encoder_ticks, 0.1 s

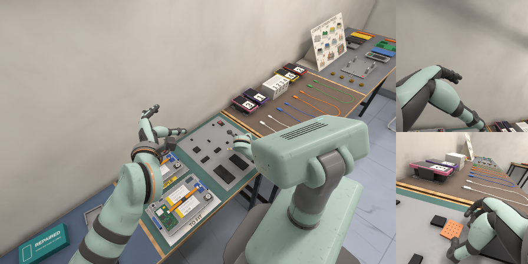R joints 9 13 4 112 7 -119 151, 434 -423 18, 53 -18 -83, -31 -95 1, 31, tips 13 9 91, 13 69 91, 6 37 62. L joints 91 75 -31 126 -116 58 -86, 392 46 563, 7 -93 -37, -97 2 -24, 81, tips 13 10 103, 18 -89 104, 3 -89 105. Torso joints 264. Base. Camera 58 286 942, 48 -49 -73, -76 -64 -7
2148,2200,2090,3323,2132,693,3766,31,13,9,91,13,69,91,6,37,62,3084,2900,1693,3486,733,2705,1068,81,13,10,103,18,-89,104,3,-89,105,264,0,0,2048

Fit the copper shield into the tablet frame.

2150,2203,2091,3311,2133,705,3768,31,13,9,91,13,69,91,6,37,62,3084,2900,1693,3486,733,2705,1067,81,13,10,103,18,-89,104,3,-89,105,264,0,0,2048
